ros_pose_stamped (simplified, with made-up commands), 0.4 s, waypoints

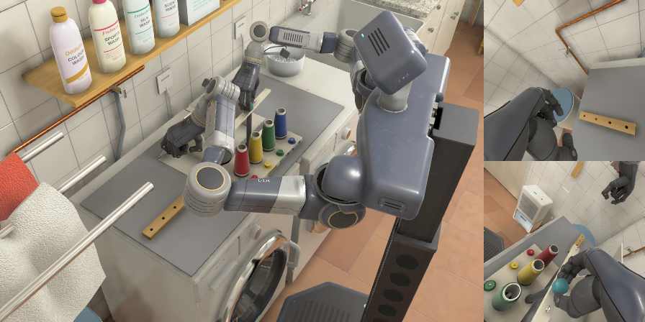R 488 -261 225, -1 0 -100, 3 100 0, 21, tips 15 30 124, 24 67 125, 6 66 125, -10 40 60, -21 40 55. L 536 110 299, 0 0 -100, -85 -53 0, 18, tips 17 -24 107, 17 -70 108, 6 -43 74, -10 -40 66, -21 -39 60. Base. Camera 7 955 1229, 28 -66 -70, -92 -39 0
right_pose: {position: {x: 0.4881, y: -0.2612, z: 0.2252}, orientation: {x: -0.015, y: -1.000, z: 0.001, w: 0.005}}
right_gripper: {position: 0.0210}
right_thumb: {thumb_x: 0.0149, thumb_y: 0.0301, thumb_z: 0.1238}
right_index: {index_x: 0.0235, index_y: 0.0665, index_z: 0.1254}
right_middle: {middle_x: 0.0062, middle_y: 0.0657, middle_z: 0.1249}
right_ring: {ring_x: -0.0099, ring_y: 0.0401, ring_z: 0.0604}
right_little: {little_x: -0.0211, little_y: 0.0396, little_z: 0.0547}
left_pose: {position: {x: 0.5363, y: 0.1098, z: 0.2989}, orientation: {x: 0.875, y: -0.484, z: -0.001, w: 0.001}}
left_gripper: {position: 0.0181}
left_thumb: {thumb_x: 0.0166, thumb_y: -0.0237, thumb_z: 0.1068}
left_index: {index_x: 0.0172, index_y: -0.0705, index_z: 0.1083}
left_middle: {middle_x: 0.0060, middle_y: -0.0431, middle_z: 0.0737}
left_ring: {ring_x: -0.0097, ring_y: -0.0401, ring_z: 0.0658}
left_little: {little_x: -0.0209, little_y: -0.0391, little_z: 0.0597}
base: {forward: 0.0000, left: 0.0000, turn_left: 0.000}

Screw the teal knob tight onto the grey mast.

right_pose: {position: {x: 0.4869, y: -0.2603, z: 0.2259}, orientation: {x: -0.405, y: -0.914, z: 0.001, w: 0.005}}
right_gripper: {position: 0.0062}
right_thumb: {thumb_x: 0.0160, thumb_y: 0.0408, thumb_z: 0.1209}
right_index: {index_x: 0.0226, index_y: 0.0611, index_z: 0.1242}
right_middle: {middle_x: 0.0064, middle_y: 0.0589, middle_z: 0.1225}
right_ring: {ring_x: -0.0098, ring_y: 0.0413, ring_z: 0.0571}
right_little: {little_x: -0.0213, little_y: 0.0407, little_z: 0.0518}
left_pose: {position: {x: 0.5369, y: 0.1099, z: 0.3004}, orientation: {x: 0.875, y: -0.484, z: -0.001, w: 0.001}}
left_gripper: {position: 0.0182}
left_thumb: {thumb_x: 0.0166, thumb_y: -0.0238, thumb_z: 0.1068}
left_index: {index_x: 0.0172, index_y: -0.0712, index_z: 0.1076}
left_middle: {middle_x: 0.0061, middle_y: -0.0432, middle_z: 0.0732}
left_ring: {ring_x: -0.0097, ring_y: -0.0402, ring_z: 0.0653}
left_little: {little_x: -0.0207, little_y: -0.0392, little_z: 0.0598}
base: {forward: -0.0001, left: 0.0000, turn_left: 0.000}
